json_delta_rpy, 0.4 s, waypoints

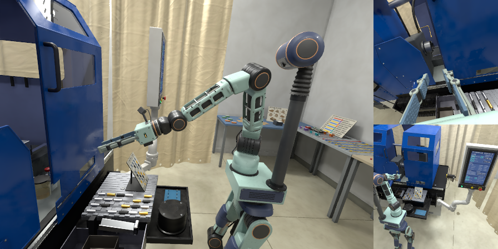R 651 244 1229, 90 20 -38, 19 -98 -5, 44. Base. Camera 375 886 1514, -2 -96 -26, -100 0 9

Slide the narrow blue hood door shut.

{"arm": {"position": {"x": 31.5, "y": 64.8, "z": 69.3}, "rotation": {"roll": 2.9, "pitch": -12.0, "yaw": 2.4}}, "base": {"forward": -0.1, "left": -0.2, "turn_left": 0.0}}
